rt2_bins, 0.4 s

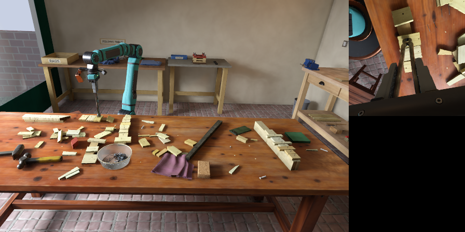R 395 -134 1012, 1 2 -100, 100 1 1, 29. Base. Camera 1882 379 1543, -90 3 -44, 2 100 4

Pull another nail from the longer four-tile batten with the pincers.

0 128 127 126 133 128 128 152 128 128 128
